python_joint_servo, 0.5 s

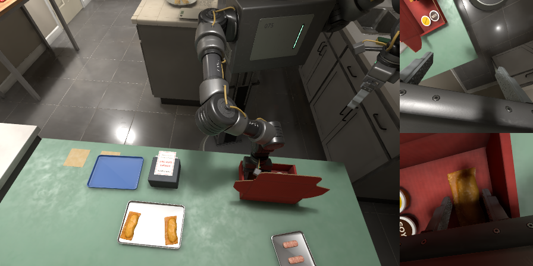R joints 82 15 -119 99 -64 -32 11, 518 -157 20, 33 -10 -94, -29 -96 0, 54. L joints 146 14 -127 112 -50 43 -139, 453 129 424, 0 0 -100, -57 82 0, 110. Torso joints 854. Base. Camera 807 -470 866, -57 14 -81, 21 98 2
right.servo_j([1.425, 0.265, -2.074, 1.728, -1.122, -0.564, 0.195])
right.gripper.move(0.054)
left.servo_j([2.542, 0.237, -2.213, 1.951, -0.881, 0.746, -2.433])
left.gripper.move(0.110)
torso.move(0.854)
base.move(0.000, 0.000, 0.000)

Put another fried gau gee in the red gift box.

right.servo_j([1.572, 0.368, -2.010, 1.938, -1.249, -0.492, 0.281])
right.gripper.move(0.057)
left.servo_j([2.541, 0.233, -2.212, 1.948, -0.881, 0.747, -2.431])
